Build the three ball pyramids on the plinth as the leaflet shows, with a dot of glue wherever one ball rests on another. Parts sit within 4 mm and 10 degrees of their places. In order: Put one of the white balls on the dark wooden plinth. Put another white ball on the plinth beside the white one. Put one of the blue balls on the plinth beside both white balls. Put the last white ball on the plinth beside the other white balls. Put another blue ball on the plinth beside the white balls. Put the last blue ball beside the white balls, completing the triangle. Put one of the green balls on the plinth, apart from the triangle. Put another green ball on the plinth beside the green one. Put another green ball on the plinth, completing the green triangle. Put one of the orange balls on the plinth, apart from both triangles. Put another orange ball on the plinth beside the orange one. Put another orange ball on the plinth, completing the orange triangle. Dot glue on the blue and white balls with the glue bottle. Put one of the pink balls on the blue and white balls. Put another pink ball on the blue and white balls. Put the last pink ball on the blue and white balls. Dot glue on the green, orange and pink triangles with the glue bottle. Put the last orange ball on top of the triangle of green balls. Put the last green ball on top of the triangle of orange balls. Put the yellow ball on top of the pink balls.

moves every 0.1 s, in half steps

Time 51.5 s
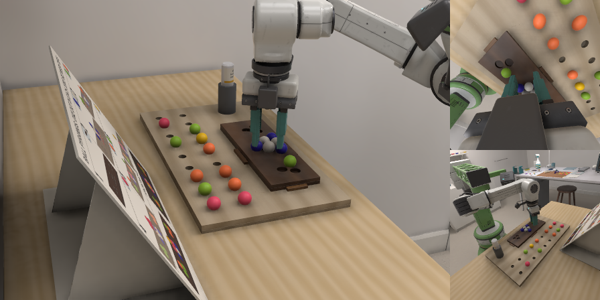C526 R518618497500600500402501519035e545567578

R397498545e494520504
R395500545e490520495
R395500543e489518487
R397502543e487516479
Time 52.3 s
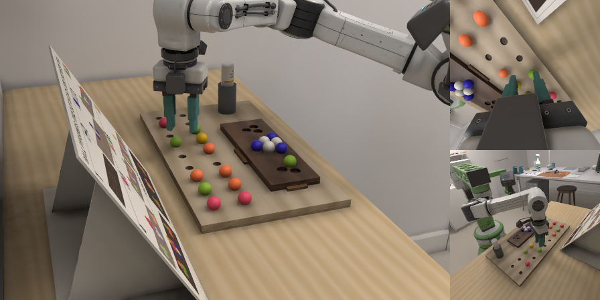C526 R479618514501600500402501519035e540574572

R477514509
R492510501
hold
hold
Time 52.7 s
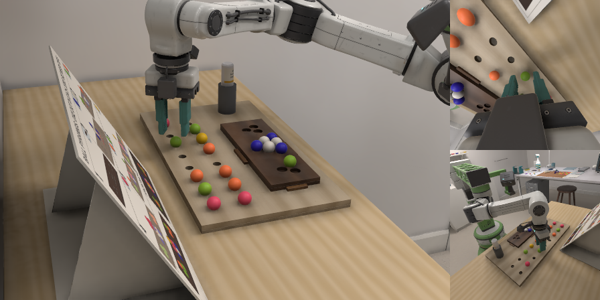C526 R475621515500600500402500519035e539576571

hold
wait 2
R502510498
R502524498
R502530498
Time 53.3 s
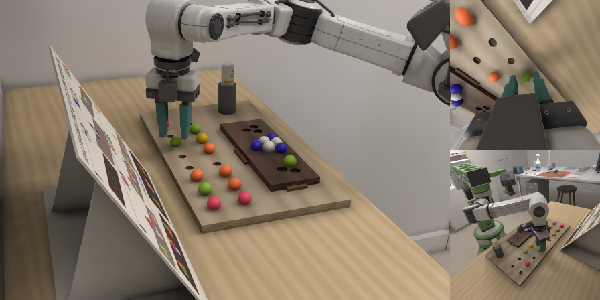C526 R475624515500600500402500519035e539578572

R500526500500500500485
R500520500
R500512500
hold
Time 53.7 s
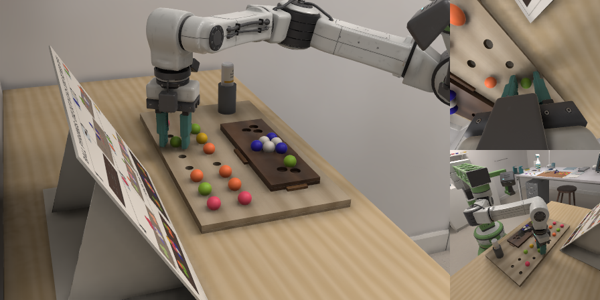C526 R475628515500600500402500519033e539580572

hold
hold
hold
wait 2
R502484500
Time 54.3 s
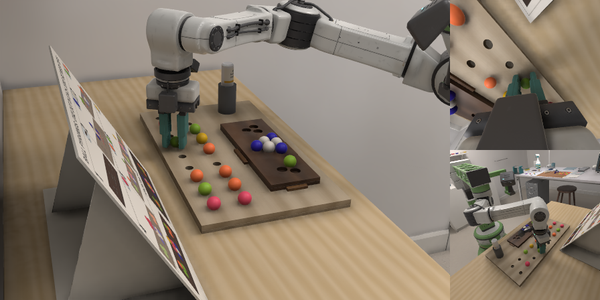C526 R475628515500600500402500519023e539580572

R504466498e506474496
R523446487
R546438475
R571452463
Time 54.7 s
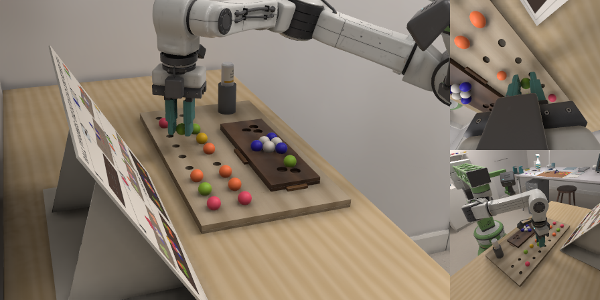C526 R480619512500600500402500519023e540574572

R587476454e515472517
R594492450
R596498448
R596500448
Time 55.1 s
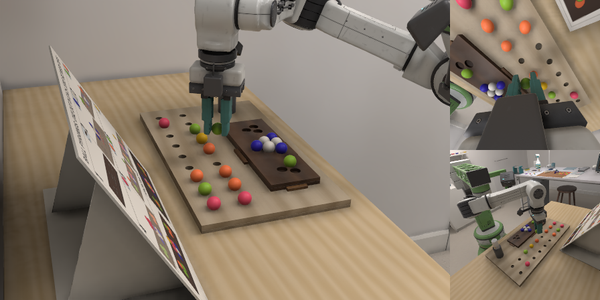C526 R499616502500600500402500519023e543569575

R598500448e506480496
R598500448e505478488
R596500448e501480480
R587504452e499486480
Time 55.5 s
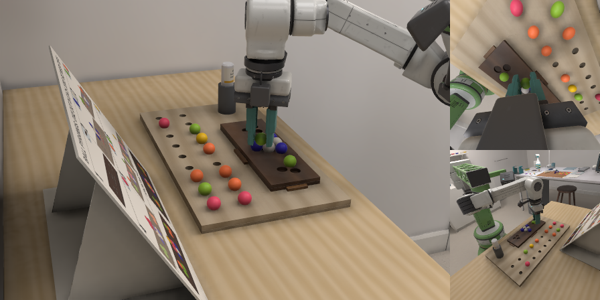C526 R517616493500600500402500519023e544565573

R579508457e491504477
R556514468e483528481
R535518480e485528487
R517516491e492516495
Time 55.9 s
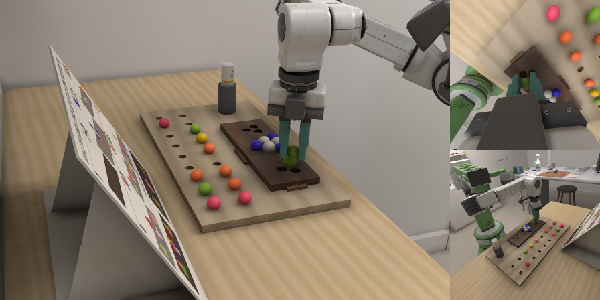C526 R532618484500600500402500519023e541568569

R506508496e496508500
R500504500
hold
hold
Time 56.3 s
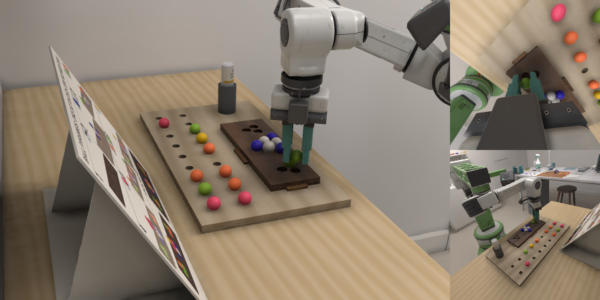C526 R532620484500600500402500519023e541569569

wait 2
R500510498
R500520496
R500524496
R502522500
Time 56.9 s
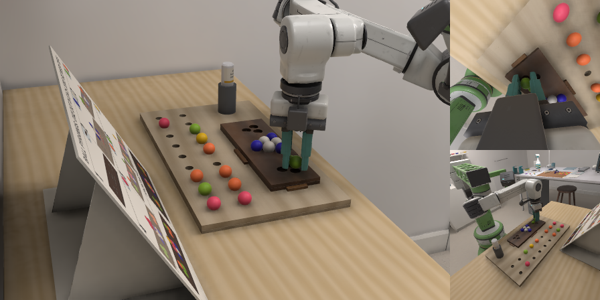C526 R532623483500600500402500519023e540571569

R500516500
R500510502500500500512
hold
hold
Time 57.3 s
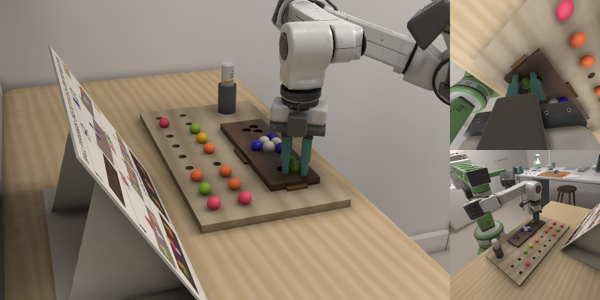C526 R532625483500600500402500519023e540572569

hold
hold
hold
hold
hold
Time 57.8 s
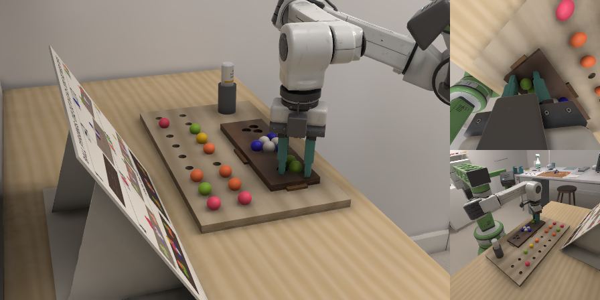C526 R532626484500600500402500519035e540573569

R500482500
R494466498
R473462490500506500500
R453468483500512500500e502480476
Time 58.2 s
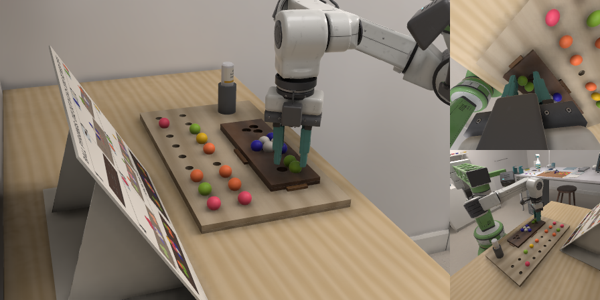C526 R528620482500600500402500522035e540570568

R453480483500522500500
R461490487500532502500
R463498488500538502500
R461498487500538500500
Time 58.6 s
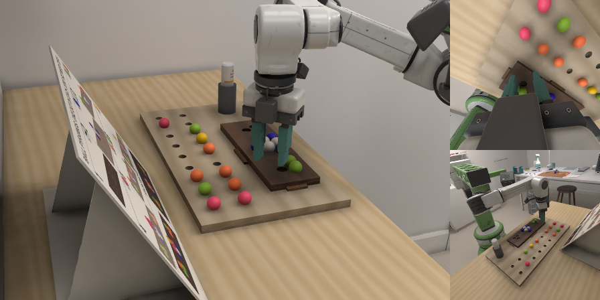C526 R521618480500600500409500541035e540568563

R453498483500538500500
R447498482500538500500
R443500480500538502500e496496466
R443500482500538502500e496496464
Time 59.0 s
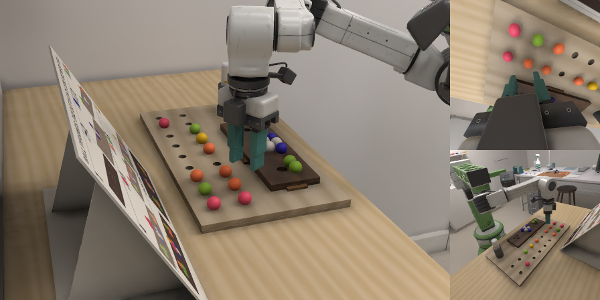C526 R510618476501600500424500565035e539568556

R451498483500538502500e496500466
R461500485500538500500e498500470
R467500488500538500500e500498474
R469500490500536502500e499498478
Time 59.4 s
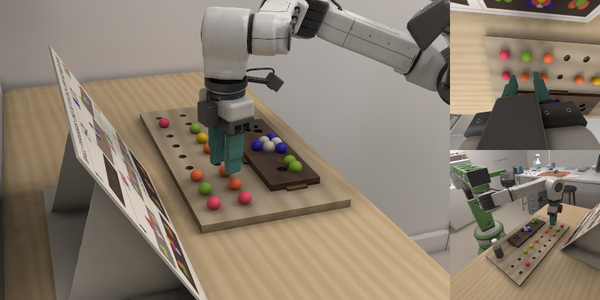C526 R500618473501600500448500585035e538567549

R465502490500530502500e498504474
R459506485500522500500e498510468
R459512485
R467516488
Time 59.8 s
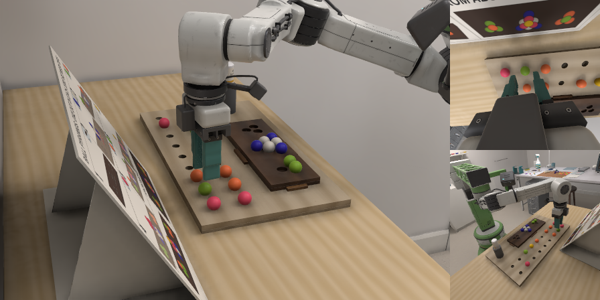C526 R492620470501600500459500591035e538569542

R480514495500500502500
R494508498
R500504500
hold
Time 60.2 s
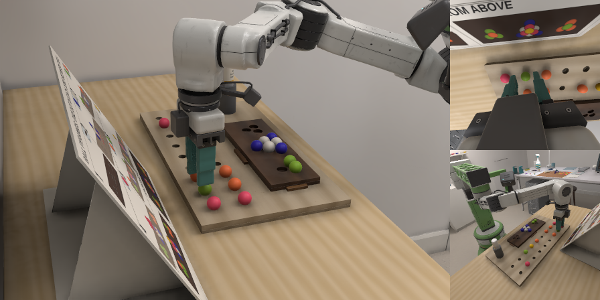C526 R490621469500600500459500591035e537571541

hold
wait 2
R500510500
R500522500
R500530500
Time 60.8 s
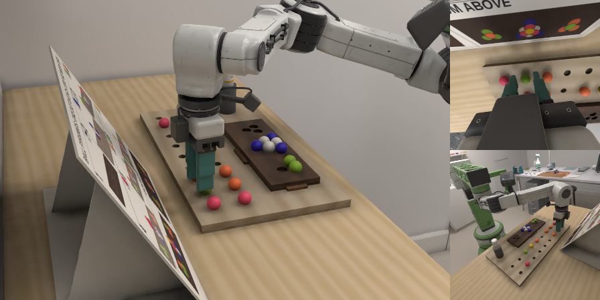C526 R490625469500600500459500591035e537573541

R502526500500500500485
R502520500
R500512500
hold
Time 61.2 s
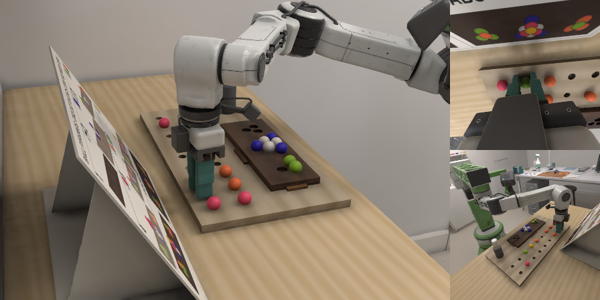C526 R490628469500600500459500591023e536575542

hold
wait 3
R500486500
R504470502e506478500
R521448509e511462515
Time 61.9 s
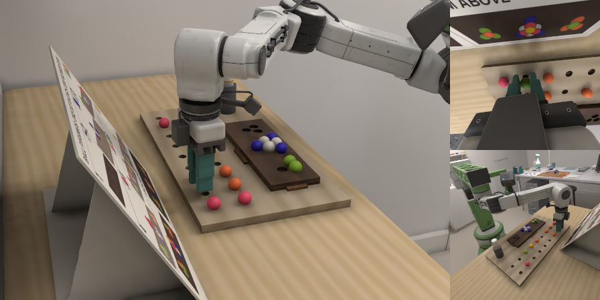C526 R491624469500600500459500591023e536573542

R541438521e514456533
R564450534500504500500e516458559
R583474542500508498500e511480575
R593492546500510498500e509500583
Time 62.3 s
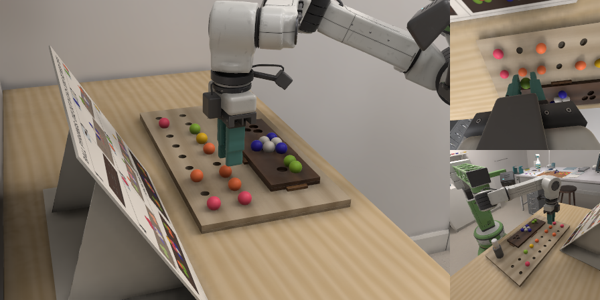C526 R505616477500600500463500593023e539565553

R593498546500510498500
R587504542500508498500
R576508535
R552514526500502498500
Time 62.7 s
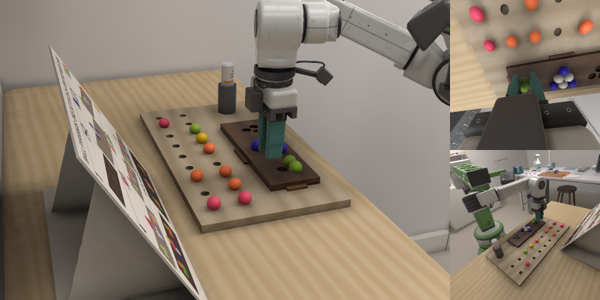C526 R522617485500600500467500594023e542565567

R531518516e500516524
R516516507e491530511
R506508502e490528503
R502504500500500500500e494516500
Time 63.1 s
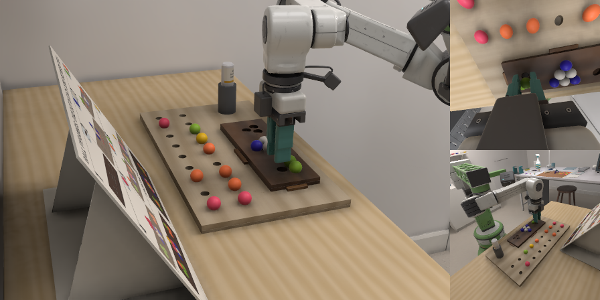C526 R525620486500600500467500594023e541569570

hold
hold
hold
hold
R498508498
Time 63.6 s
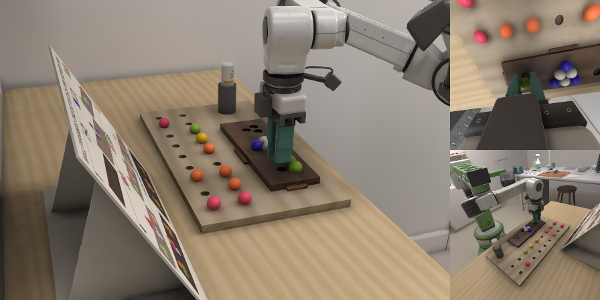C526 R525620486500600500467500595023e541570570

R498518498
R500524498
R500522500
R502516500
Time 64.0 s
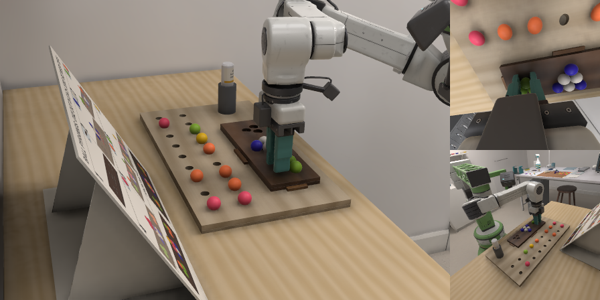C526 R525625486500600500467500595023e540572570

R502510502500500500512
hold
R500502500
hold
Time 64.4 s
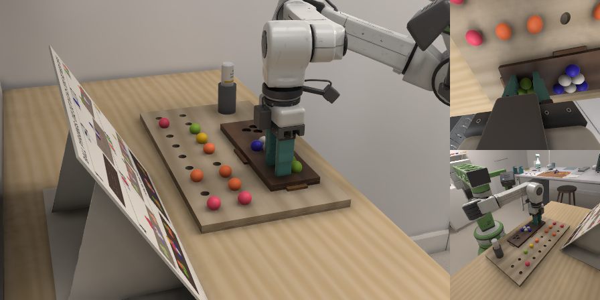C526 R525626486500600500467500595035e540573571

hold
hold
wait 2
R500484500
R496468498
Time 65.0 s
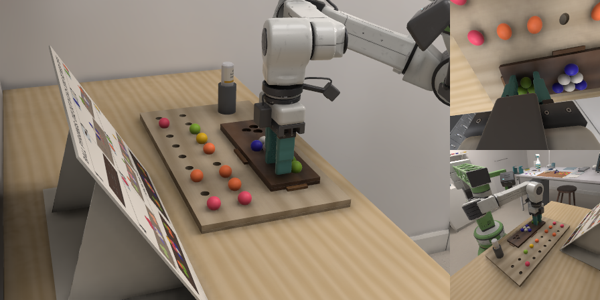C526 R525623486500600500467500595035e540572570

R483462489500492500500
R465468480500484500500
R458480475500474500500
R456490475500466500500e490506465
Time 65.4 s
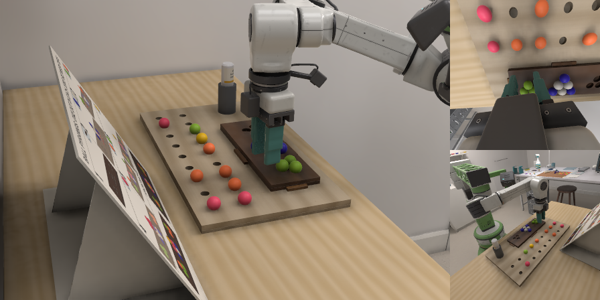C526 R518618482500600500454500589035e539571565

R458498475500464500500
R460500475500464502500
R463504478500468502500
R469504482500474500500
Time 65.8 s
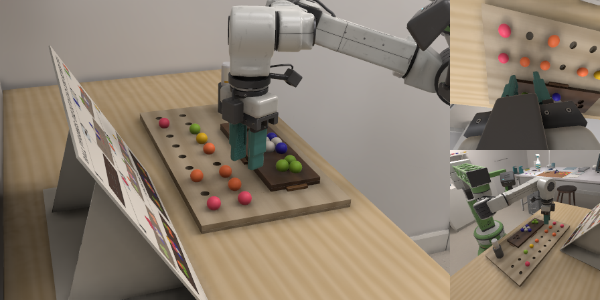C526 R509618477500600500434500575035e537574558

R471510484500484500500
R475516484
R485514491
R496508498
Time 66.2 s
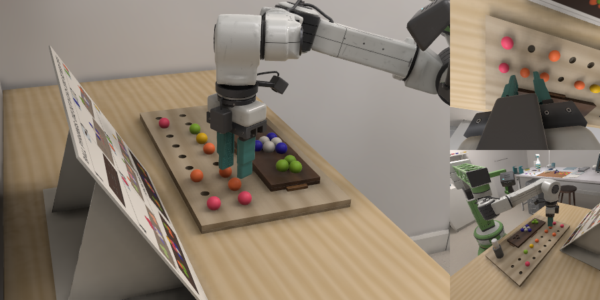C526 R505621475500600500430500572035e536577554

R500504500
hold
hold
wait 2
R500512500
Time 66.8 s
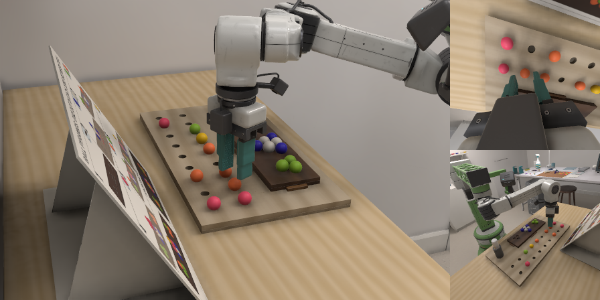C526 R505621475500600500430500572035e536577554

R500524500
R500530500e498510504
R500526500500500500485
R500518500
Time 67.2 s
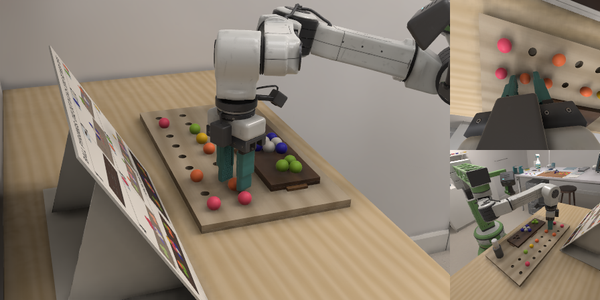C526 R505627474500600500430500572035e535580554

R500512500
hold
hold
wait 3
R500486500
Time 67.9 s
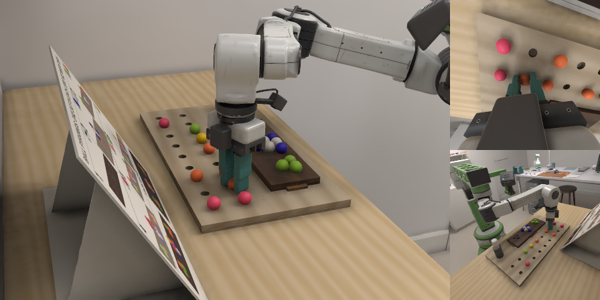C526 R505628474500600500430500572023e535581554

R502468504
R505446522
R509438547
R513452573500498500500e518472565
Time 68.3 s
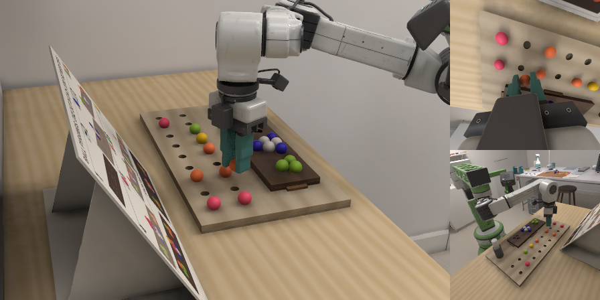C526 R506619479500600500430500572023e536576558

R516474591500496500500e522484586
R517490601500494500500e528496598
R519496603e530504596
R519500605500496498500e534506592
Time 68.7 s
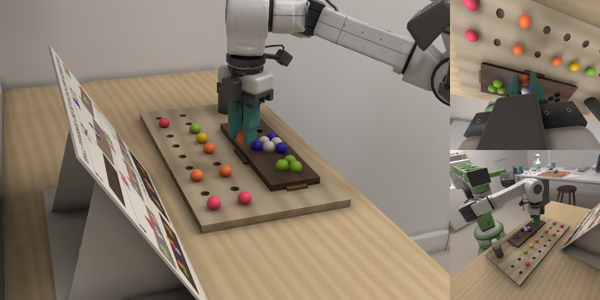C526 R509615500499600500428500569023e542574578

R519500605502496498500e542502591
R519500603502494500500e554480588
R517500601500494500500e561478584
R516504593500496498500
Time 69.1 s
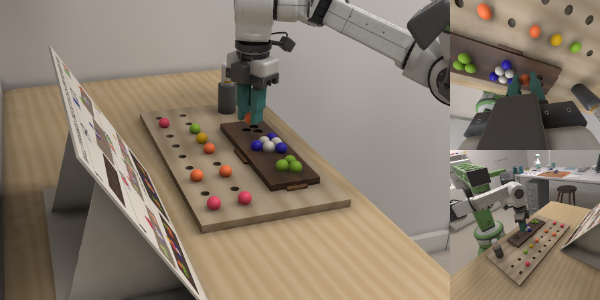C526 R513616522499600500425500567023e553572597

R515510581500496498500
R510514557
R506516534
R503514514
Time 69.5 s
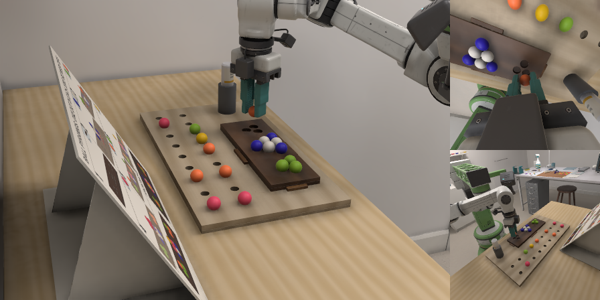C526 R516618534500600500424500565023e560576607

R502510504
hold
hold
hold
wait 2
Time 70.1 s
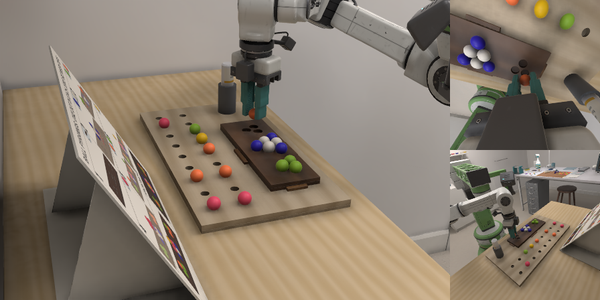C526 R516620535500600500424500565023e560577607

R500510500
R500520500
R500524500
R500520500
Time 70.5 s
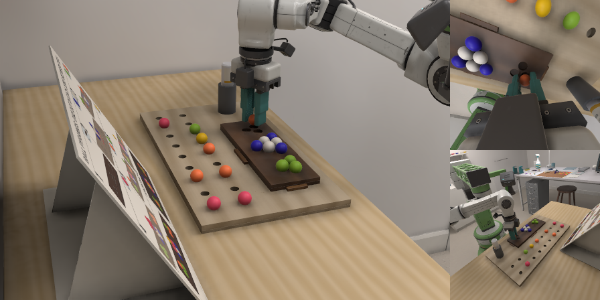C526 R516623535500600500424500565023e560579607

R500516500e502502502
R502510500500500500512
hold
hold
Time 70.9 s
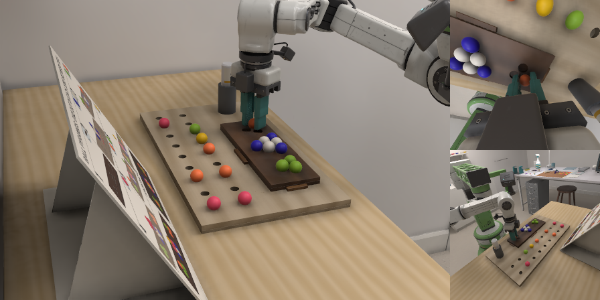C526 R516625535500600500424500565023e560579608

hold
hold
hold
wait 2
R500484498
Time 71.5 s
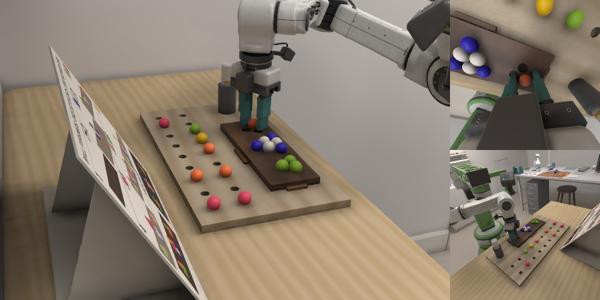C526 R516626535500600500424500565035e560579608

R499468492
R488460465500496500500
R480466437500490500500
R476480414500480500500
